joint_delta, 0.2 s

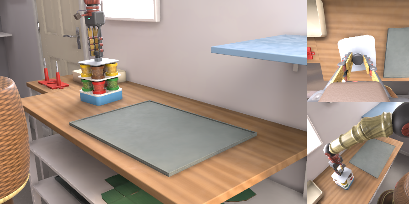R joints -21 27 26 74 0 52 20, 650 236 1027, 2 1 -100, 1 -100 -1, 36. Torso joints 287. Base. Camera -173 -1149 1259, 61 74 -29, 76 -64 -4

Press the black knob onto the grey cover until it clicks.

R500513508500498486502464 T499 B500500500
